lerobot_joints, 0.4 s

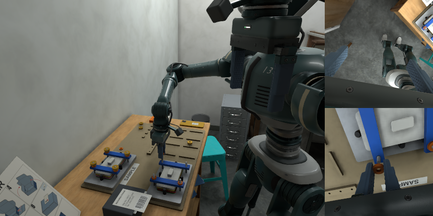R joints 78 40 -101 105 -105 75 97, 424 -155 101, 2 0 -100, 48 88 0, 18. L joints 151 60 -110 104 -52 115 -133, 331 301 525, 0 0 -100, 0 -100 0, 110. Torso joints 492. Base. Camera 549 628 649, -16 -91 -39, -98 18 -3
{"right_j1.pos": 78.3, "right_j2.pos": 40.0, "right_j3.pos": -100.9, "right_j4.pos": 105.0, "right_j5.pos": -104.8, "right_j6.pos": 74.7, "right_j7.pos": 96.5, "right_grip.pos": 16, "left_j1.pos": 151.3, "left_j2.pos": 59.6, "left_j3.pos": -110.2, "left_j4.pos": 103.9, "left_j5.pos": -51.8, "left_j6.pos": 115.0, "left_j7.pos": -132.5, "left_grip.pos": 100, "t1.pos": 491.8, "forward.pos": 0.0, "left.pos": 0.0, "turn_left.pos": 0.0}

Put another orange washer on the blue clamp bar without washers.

{"right_j1.pos": 79.5, "right_j2.pos": 38.7, "right_j3.pos": -105.2, "right_j4.pos": 110.4, "right_j5.pos": -117.1, "right_j6.pos": 75.4, "right_j7.pos": 106.8, "right_grip.pos": 14, "left_j1.pos": 151.4, "left_j2.pos": 59.5, "left_j3.pos": -110.1, "left_j4.pos": 103.6, "left_j5.pos": -51.7, "left_j6.pos": 115.1, "left_j7.pos": -132.6, "left_grip.pos": 100, "t1.pos": 490.1, "forward.pos": -0.1, "left.pos": 0.0, "turn_left.pos": 0.0}
